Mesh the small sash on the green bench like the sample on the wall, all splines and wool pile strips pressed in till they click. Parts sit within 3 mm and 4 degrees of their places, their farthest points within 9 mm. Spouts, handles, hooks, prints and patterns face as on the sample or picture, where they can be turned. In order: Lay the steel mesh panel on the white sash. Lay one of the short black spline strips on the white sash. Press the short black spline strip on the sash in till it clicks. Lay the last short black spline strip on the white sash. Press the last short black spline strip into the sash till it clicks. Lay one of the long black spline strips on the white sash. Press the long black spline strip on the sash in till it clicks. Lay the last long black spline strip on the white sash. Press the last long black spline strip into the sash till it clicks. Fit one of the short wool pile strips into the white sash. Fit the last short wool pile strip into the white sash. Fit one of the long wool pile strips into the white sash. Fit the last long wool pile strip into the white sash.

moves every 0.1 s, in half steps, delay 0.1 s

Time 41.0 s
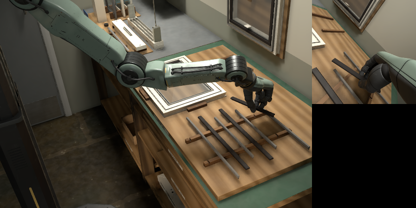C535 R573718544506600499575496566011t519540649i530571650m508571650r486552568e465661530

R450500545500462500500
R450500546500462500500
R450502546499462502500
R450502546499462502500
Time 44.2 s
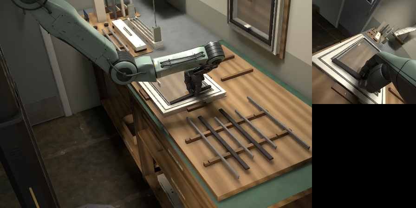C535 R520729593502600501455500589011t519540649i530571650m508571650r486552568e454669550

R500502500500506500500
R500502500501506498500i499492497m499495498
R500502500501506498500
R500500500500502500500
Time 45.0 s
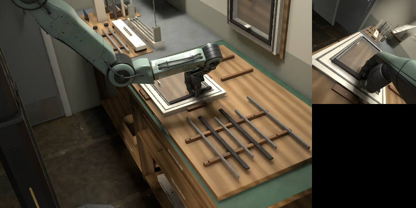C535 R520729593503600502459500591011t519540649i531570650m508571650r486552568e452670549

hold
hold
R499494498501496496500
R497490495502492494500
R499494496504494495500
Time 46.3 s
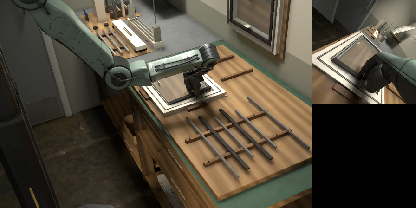C535 R520729592507600503460500592011t519540649i531570650m508571650r486552568e449673548

R500502500500498500500
hold
R500500500500498500500
hold
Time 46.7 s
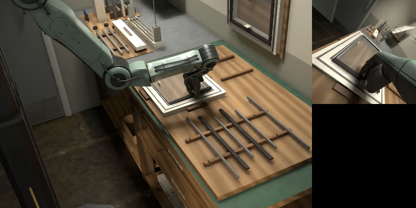C535 R520729593507600503460500592011t519540649i531570650m508571650r486552568e449673548

Rt503513496m500494498
hold
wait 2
R501500498t501510497i499494498m500496498
Rt500504499i500498499m500499499
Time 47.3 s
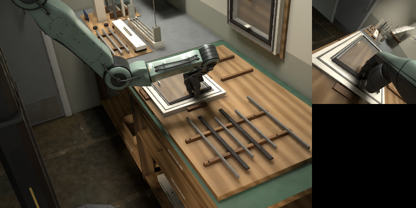C535 R520729592507600503460500592011t520540649i531570650m508571650r486552568e449673548

Rt500499500i500501500m500501500
hold
Rt500499500i500501500m500501500
Rt500499500i500501500m500501500
Rt500497500i500503500m500503500
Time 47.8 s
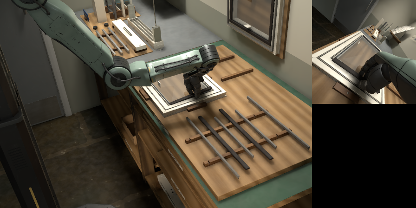C535 R520729592507600503460500592015t520538649i531572650m508572650r486552568e449673548

Rt500496500i500504500m500503500
Rt500498500m500503500r500500501
hold
R500498500
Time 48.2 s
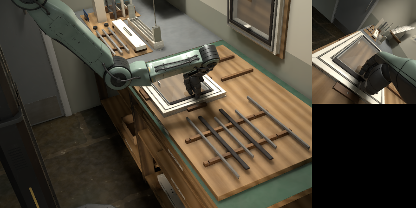C535 R520729592507600503460500592021t519535649i531575650m508575650r486552568e449673548

R499490498499500504500
R497482495498500508500t500501500r500498503
R498486493495500509500r500497507
R496494491495500511500t500504500i500498500m500498500r500497511
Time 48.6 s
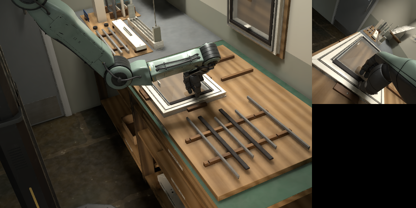C535 R520727592505600503460500592022t519535649i531576650m508576650r486552569e450672548

Rt500506500i500494500m500494500
R501502498t500506500
Rt500506500i500494500m500494500
Rt500506500i500494500m500494500
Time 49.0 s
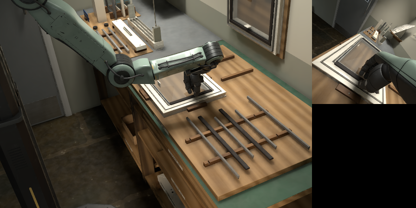C535 R519727590500600500460500592012t520541649i531571650m508571650r486549580e452671549

Rt500505500i500494500m500494500
Rt500506500i500494500m500494500
Rt500502499i499498499m500498499
R498506499t500507498i499496499m500497499r500500498
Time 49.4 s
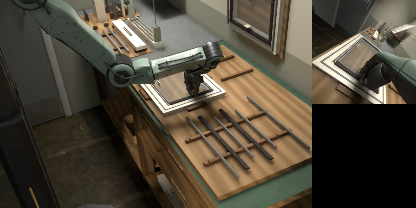C535 R519727590500600500460500592000t520547649i531565650m508564650r486549580e452671548

R498512499t501511496i499494498m500494497r500500496
R500514500t501513496i499493498m499493497
R500514500t501509497i499495498m499495498r500500496
R501518498t500502500i499499500m500499500r500500497
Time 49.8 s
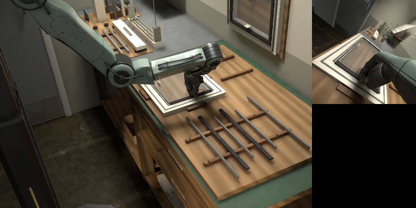C535 R519728591500600501460499592000t520551648i531561650m508562649r486549577e452671549

R501524498m500499500r500500497
R501528498r500501497
R502532499r500501499
R502532499r500500501
